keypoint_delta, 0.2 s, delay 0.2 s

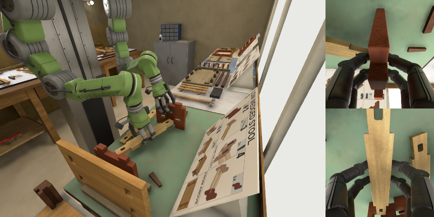R -99 427 467, 8 99 8, -68 0 73, 37, tips 19 -26 146, 18 27 146, -18 27 146, -18 -26 146. L 19 388 617, 37 91 -21, 49 0 87, 11, tips 19 12 145, 18 -15 146, -18 -14 145, -18 13 145. Base. Camera 485, -2 52 85, 100 4 0

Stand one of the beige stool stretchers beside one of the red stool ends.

R498500501491500524496500485t500532486i500454476m500454475r500544476 L499501500495501492506501511t500470481i500543471m500542471r500459472
